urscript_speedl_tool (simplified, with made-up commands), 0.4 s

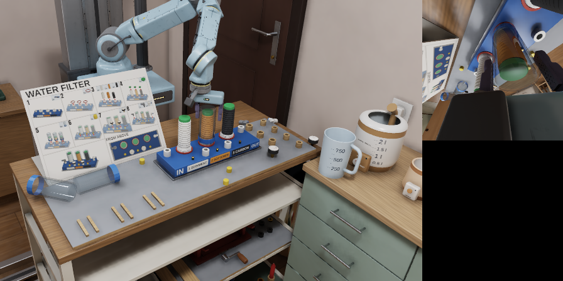R -8 624 1226, 0 100 1, 99 0 -14, 64. Base. Camera 1584, 3 51 86, 100 -5 0

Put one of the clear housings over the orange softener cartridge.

speedl(in_tool([-0.044, 0.000, -0.003, 0.00, 0.00, -1.33]), a=5)
rq_move(0)
set_base([0.000, 0.000, 0.000])
